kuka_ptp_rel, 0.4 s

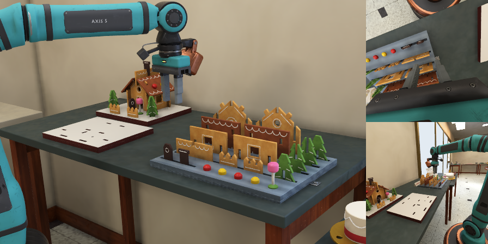R joints 14 -14 105 0 89 -22, 499 -112 181, 0 0 -100, -14 99 1, 40. Camera -232 -1210 474, 55 79 -27, 81 -58 -4

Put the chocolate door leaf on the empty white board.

PTP_REL {A1 3.55, A2 -2.15, A3 8.26, A4 0.35, A5 -5.99, A6 -7.40}
